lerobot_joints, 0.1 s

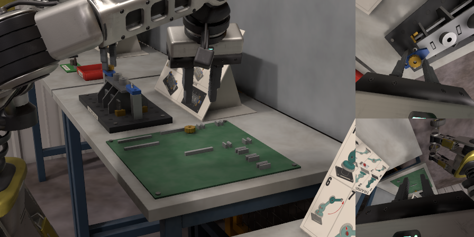R joints 138 65 -121 98 -48 91 -63, 399 -279 1128, -4 40 -92, -100 -8 1, 30. L joints 45 98 -59 46 -77 84 100, 208 755 951, 0 0 -100, -49 -87 0, 42. Torso joints 407. Base. Camera 294 -1198 1395, 7 95 -32, 100 -8 -4
{"right_j1.pos": 137.7, "right_j2.pos": 65.0, "right_j3.pos": -120.7, "right_j4.pos": 97.9, "right_j5.pos": -48.1, "right_j6.pos": 90.6, "right_j7.pos": -62.7, "right_grip.pos": 27, "left_j1.pos": 45.5, "left_j2.pos": 97.5, "left_j3.pos": -59.1, "left_j4.pos": 45.8, "left_j5.pos": -76.8, "left_j6.pos": 84.1, "left_j7.pos": 99.7, "left_grip.pos": 39, "t1.pos": 407.3, "forward.pos": 0.0, "left.pos": 0.0, "turn_left.pos": 0.0}

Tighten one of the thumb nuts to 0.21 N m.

{"right_j1.pos": 137.7, "right_j2.pos": 65.0, "right_j3.pos": -120.7, "right_j4.pos": 97.9, "right_j5.pos": -48.1, "right_j6.pos": 90.6, "right_j7.pos": -62.7, "right_grip.pos": 27, "left_j1.pos": 43.9, "left_j2.pos": 97.6, "left_j3.pos": -58.1, "left_j4.pos": 45.8, "left_j5.pos": -76.3, "left_j6.pos": 83.9, "left_j7.pos": 123.7, "left_grip.pos": 39, "t1.pos": 407.3, "forward.pos": -0.3, "left.pos": 0.0, "turn_left.pos": 0.0}
